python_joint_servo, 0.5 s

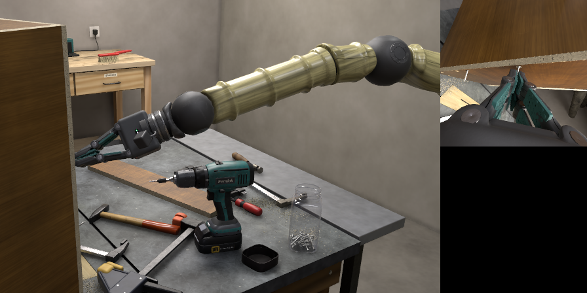R joints 107 16 25 35 93 16 -1, 1244 -412 1195, 90 -22 -38, 22 -52 83, 1. Torso joints 707. Camera 1411 516 1551, -42 -84 -33, -90 44 4
arm.servo_j([1.869, 0.275, 0.432, 0.609, 1.627, 0.272, -0.022])
arm.gripper.move(0.001)
torso.move(0.707)

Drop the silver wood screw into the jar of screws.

arm.servo_j([1.862, 0.291, 0.489, 0.586, 1.648, 0.292, -0.457])
arm.gripper.move(0.000)
